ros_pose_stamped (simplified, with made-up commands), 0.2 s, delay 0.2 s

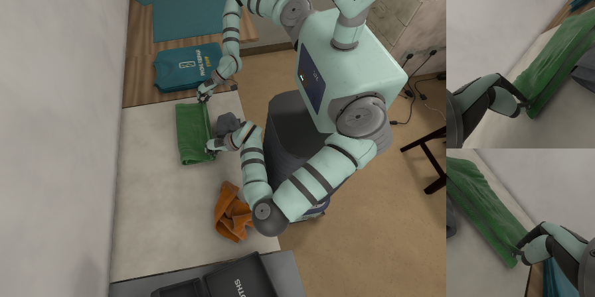R 436 -220 864, 25 4 -97, 95 17 25, 0, tips 13 33 103, 14 47 104, 6 38 53. L 436 48 864, 25 -5 -97, -95 17 -26, 0, tips 14 -31 104, 14 -44 105, 5 -38 53. Base. Camera 426 501 1648, -4 -51 -86, -98 17 -5
right_pose: {position: {x: 0.4356, y: -0.2198, z: 0.8640}, orientation: {x: 0.639, y: 0.759, z: 0.098, w: 0.082}}
right_gripper: {position: 0.0000}
right_thumb: {thumb_x: 0.0130, thumb_y: 0.0334, thumb_z: 0.1033}
right_index: {index_x: 0.0138, index_y: 0.0474, index_z: 0.1043}
right_middle: {middle_x: 0.0058, middle_y: 0.0377, middle_z: 0.0527}
left_pose: {position: {x: 0.4365, y: 0.0478, z: 0.8639}, orientation: {x: -0.635, y: 0.761, z: -0.100, w: 0.083}}
left_gripper: {position: 0.0000}
left_thumb: {thumb_x: 0.0139, thumb_y: -0.0311, thumb_z: 0.1036}
left_index: {index_x: 0.0139, index_y: -0.0442, index_z: 0.1045}
left_middle: {middle_x: 0.0054, middle_y: -0.0377, middle_z: 0.0530}
base: {forward: 0.0000, left: 0.0000, turn_left: 0.000}

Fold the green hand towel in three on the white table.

right_pose: {position: {x: 0.4370, y: -0.2195, z: 0.8644}, orientation: {x: 0.639, y: 0.759, z: 0.098, w: 0.082}}
right_thumb: {thumb_x: 0.0130, thumb_y: 0.0304, thumb_z: 0.1033}
right_index: {index_x: 0.0138, index_y: 0.0484, index_z: 0.1043}
right_middle: {middle_x: 0.0058, middle_y: 0.0377, middle_z: 0.0547}
left_pose: {position: {x: 0.4369, y: 0.0484, z: 0.8643}, orientation: {x: -0.635, y: 0.761, z: -0.100, w: 0.083}}
left_thumb: {thumb_x: 0.0128, thumb_y: -0.0301, thumb_z: 0.1036}
left_index: {index_x: 0.0139, index_y: -0.0462, index_z: 0.1045}
left_middle: {middle_x: 0.0054, middle_y: -0.0367, middle_z: 0.0570}
base: {forward: -0.0001, left: 0.0000, turn_left: 0.000}
